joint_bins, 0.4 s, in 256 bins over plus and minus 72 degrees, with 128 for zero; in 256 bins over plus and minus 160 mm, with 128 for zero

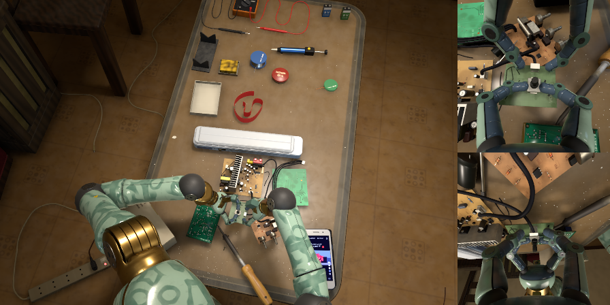R joints 87 -1 -79 77 86 -80 -148, 397 160 59, -31 34 -89, -74 -67 1, 21, tips 0 -16 96, 0 16 97. L joints 1 50 3 135 61 -56 72, 384 174 48, 48 -52 -70, -73 -68 0, 10, tips 0 11 83, 0 -10 84. Torso joints 6. Camera 168 -117 1175, 23 37 -90, 84 -55 -1

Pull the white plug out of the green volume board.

128 128 128 128 128 128 128 37 128 131 128 128 124 128 128 128 128 128 128 128 128 0 128 128 128 128 128 128 128
